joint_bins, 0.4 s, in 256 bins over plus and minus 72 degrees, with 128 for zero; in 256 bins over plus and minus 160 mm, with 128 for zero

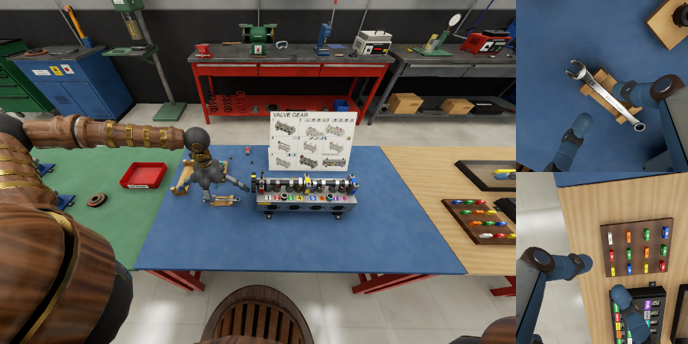R joints 93 106 -95 83 107 -87 31, 500 -795 257, 0 0 -100, 74 -67 0, 39, tips 0 -29 179, 145 0 158, 0 29 178, -140 0 163. L joints 65 97 -105 131 85 -74 -105, 509 280 74, 0 0 -100, 99 16 0, 42, tips 0 31 179, 146 0 158, 0 -31 179, -145 0 158. Torso joints 274. Base. Head 10 48. Camera 112 12 696, 65 12 -75, 18 -98 0

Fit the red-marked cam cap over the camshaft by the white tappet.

128 128 128 128 128 128 128 51 128 128 128 128 128 128 128 128 128 128 128 128 119 129 130 110 134 124 117 104 128 140 128 128 128 128 128 116 128 128 128 128 129 128 128 128 128 128
